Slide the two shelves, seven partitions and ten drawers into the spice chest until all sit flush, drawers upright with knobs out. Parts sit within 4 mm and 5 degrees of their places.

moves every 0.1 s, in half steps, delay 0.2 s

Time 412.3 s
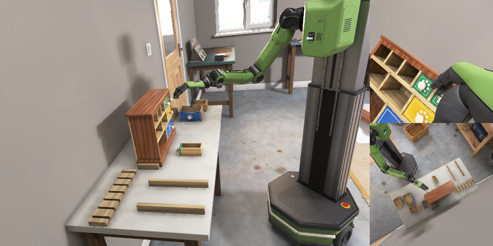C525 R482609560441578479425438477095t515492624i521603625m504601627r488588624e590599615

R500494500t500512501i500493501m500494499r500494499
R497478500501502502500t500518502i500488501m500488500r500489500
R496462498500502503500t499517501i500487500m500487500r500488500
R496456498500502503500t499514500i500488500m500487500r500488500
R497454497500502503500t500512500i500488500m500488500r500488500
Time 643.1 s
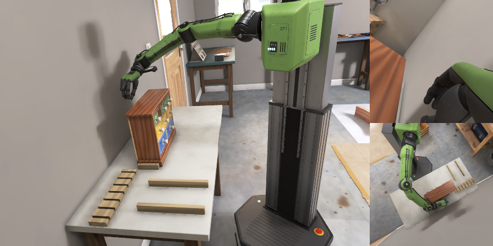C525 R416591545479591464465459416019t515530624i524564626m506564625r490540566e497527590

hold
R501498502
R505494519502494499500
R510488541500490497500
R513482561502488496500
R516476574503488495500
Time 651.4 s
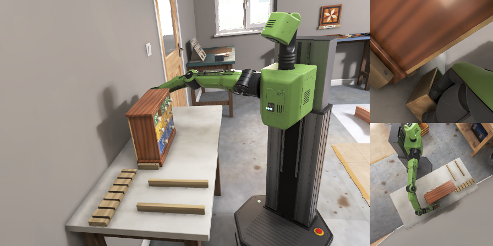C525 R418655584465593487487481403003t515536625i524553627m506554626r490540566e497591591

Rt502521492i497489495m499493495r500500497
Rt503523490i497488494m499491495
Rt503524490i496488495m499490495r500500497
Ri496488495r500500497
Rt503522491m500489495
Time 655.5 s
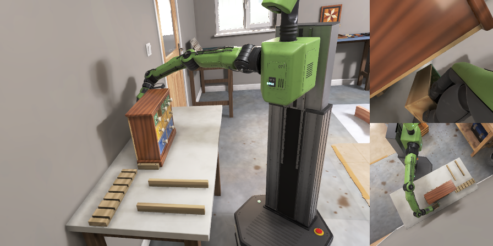C525 R418628584465593487487481403000t515538624i526550625m506553625r490540559e498563591

R502496519503502503500
R503496542508502507500
R509498562513500507500
R516498577516498507500
R530502586518494509500
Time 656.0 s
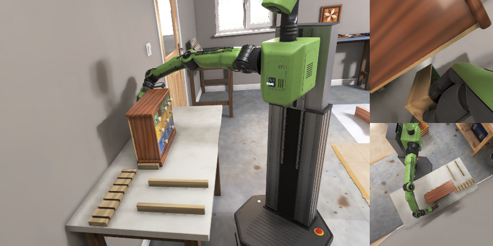C525 R418628589463592490486483402000t515538624i526550625m506553625r490540559e498564591

R546506589518490506500
R562514584515484503500
R575520571512482498500
R581526556506480495500
R579526541502480493500
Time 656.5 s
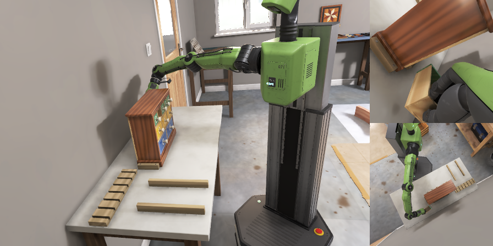C525 R428629611457590501495498400000t515538624i526550625m506553625r490540559e501567594

R575524527499480493500
R573522518495482491500
R572520514492484491500
R573520508491484492500
R573518505488484492500
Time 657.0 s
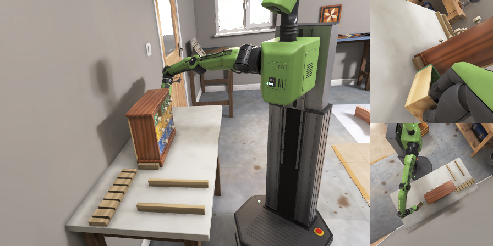C525 R447635621461592496511500401000t515538624i526550625m506553625r490540559e507572599

R574516502487484493500
R568514499487486493500
R562510497487488493500
R549506497489490493500
R533504497492492496500
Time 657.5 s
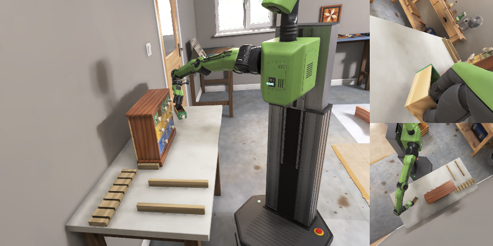C525 R469641623470593480526487404000t515538624i526550625m506553625r490540559e514576603

R519500498
hold
hold
hold
hold
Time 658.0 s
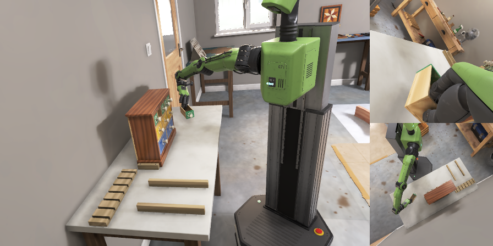C525 R477642622474592472531481407000t515538624i526550625m506553625r490540559e517577604

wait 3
R499504498
R499516498e500518500
R502532499499500498500e500536500
R500546500e500546500
R498550501e500546500
R500546500e500544500
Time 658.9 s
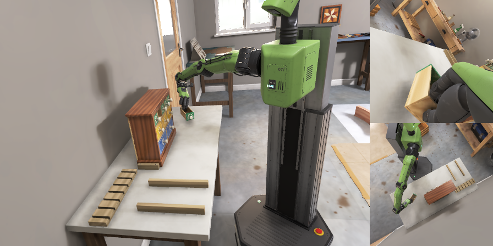C525 R477646622474593472531481407000t515538624i526550625m506553625r490540559e517580604

R500534500e499542498
R500518500e499526498
hold
hold
hold
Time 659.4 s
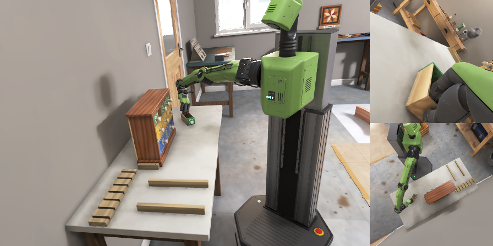C525 R477656622474593472531481407000t515538624i526551625m506553625r490540559e517591604

hold
Rt503516494i497492496m499492496
R500508500t501505499i499498499m500498499
Rt500499500i500501500m500501500
Rt500498500i500502500m500502500
Rt500497500i500503500m500503500
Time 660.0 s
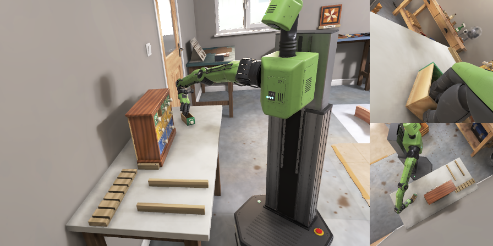C525 R477656622474593472531481407000t515538624i526551625m506554626r490540559e517591604

Rt500496500i501506500m500505500
Rt501491500i501512500m500511500r500500504
Rt501495500i499514500m500511499r500500505
Ri498511499m500509499r500500505
Ri496506500r500500504
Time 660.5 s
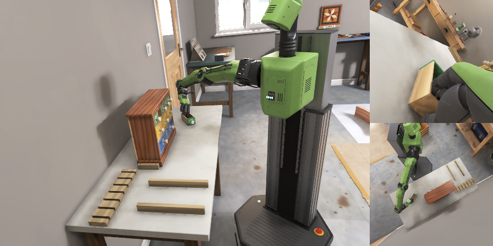C525 R477657622475593472531481407016t515531624i527560625m506562625r490540561e517591604

Ri498499500m500499500
Ri499496501m500496501
hold
hold
hold
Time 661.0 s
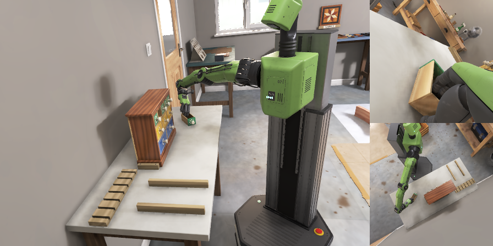C525 R477657622474593472531481407021t515530624i523566625m506565625r490540566e517591604

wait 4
R500498500
R500488500e500488500
R500472500e500472500
R500458500e500460500
R502450499e499458498
R500452497e499456498
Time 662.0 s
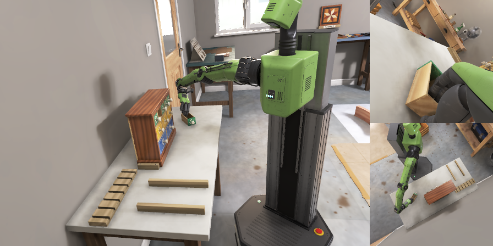C525 R477654622475593472531480407020t515530624i523564626m506564626r490540566e517589604

R500462497e501456502
R502478499e501468502
Re501488502
hold
hold
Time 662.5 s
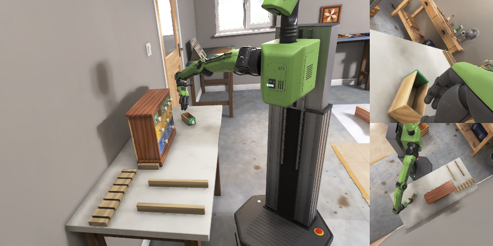C525 R477643622475593472531481407020t515530624i523564626m506564626r490540566e517578604

hold
hold
Rt499499501i500502501
Rt499490502i501512502m500507501r500499505
Rt499476502i500527502m500519503r499502526
Rt500465499i498532499m499534501r498528551
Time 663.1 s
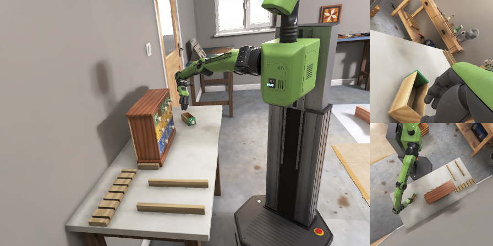C525 R477643622475593472531481407020t515529624i523565626m506564626r490540566e517578604

Rt501468497i497529497m498534499r497556550
Ri498517496r499557529
Ri499508498m499511498r500538506
Rt500497499r500517498
Rr500511498
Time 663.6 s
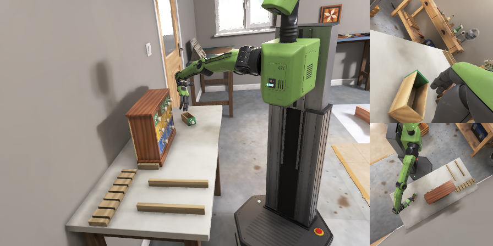C525 R477643622475593472531481407096t515491624i521603625m505602627r487586624e517578604

R500496500
R500488500r500504500e500488500
R500476500e500474500
R500464500e500464500
R502454499e499460498
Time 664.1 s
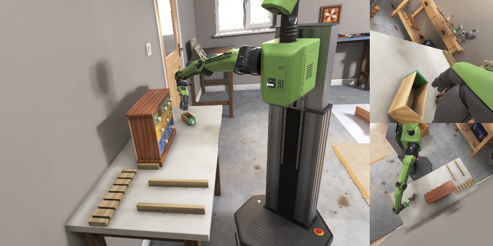C525 R477642622475593472531480407096t515488623i521606624m504606626r488607621e517577604

R500450497e499456498
R500452497e499456498
R502452499e500456500
R502452499e500456500
R502456499e500456500
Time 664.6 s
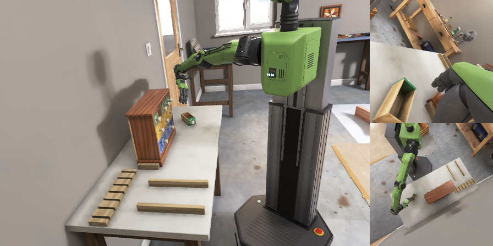C525 R477630622475593472531480407096t515488623i521606624m504606626r488607622e516566604

R502456499e500456500
R502454499e500456500
R500454500e500456500
R500454500e500456500
R502456499e500456500
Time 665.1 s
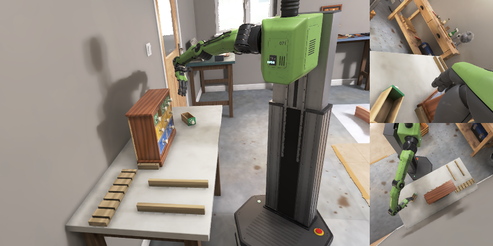C525 R477618622475593472531480407096t515488623i521606624m504606626r488607622e517553604

R500462497e501456502
R502476499e501466502
R500490500e501482502
hold
R498500501500500500500
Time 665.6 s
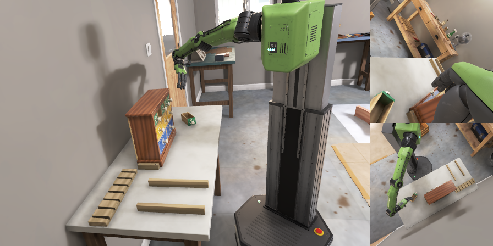C525 R477607622475593472531481407096t515488623i521606624m504606626r488607622e517542604

hold
R500498500
B500500499
B494500490
B484500473
R507498505 B474501454
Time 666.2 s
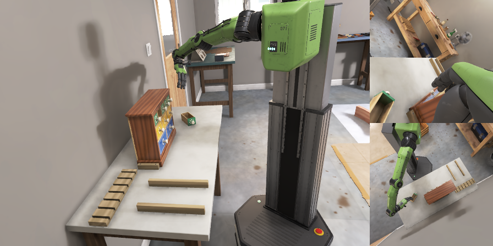C525 R477607622474593473531481407096t515488623i521606624m504606626r488607622e517542604

B468502441
B465502438
R503498500 B467502444
B473501453
B482501469
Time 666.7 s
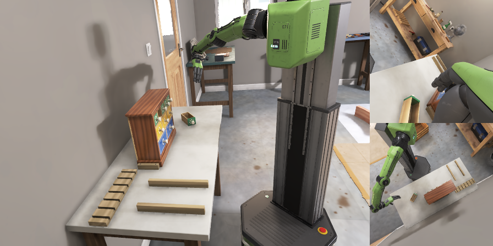C525 R507607650470593477515481403096t515488623i521606624m504606626r488607622e543542626

R493500495
R492500496
R491500495
hold
hold
